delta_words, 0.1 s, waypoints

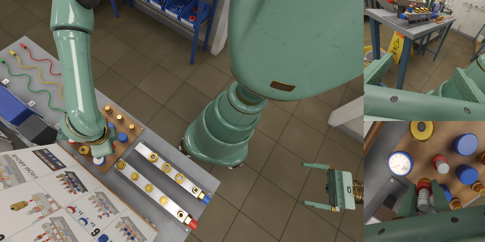R -207 616 157, -1 100 -2, -32 1 95, 26. L 451 619 41, -96 21 19, 18 -6 98, 110. Base. Camera 673, 5 92 38, 100 -6 0

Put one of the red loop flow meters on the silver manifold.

R right 27 up 62 near 21 tipaway 1 ccw 24 close 26 L right 0 B500500500
